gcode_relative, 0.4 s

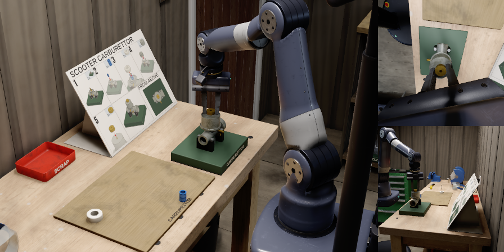R 420 -253 156, -1 0 -100, 96 27 0, 26. Base. Camera -122 1259 1017, 33 -80 -50, -93 -38 0

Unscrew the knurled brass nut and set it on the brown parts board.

G91 G1 X0.4 Y0.1 Z0.1 A-0.3 B0.3 C20.2 S16.4
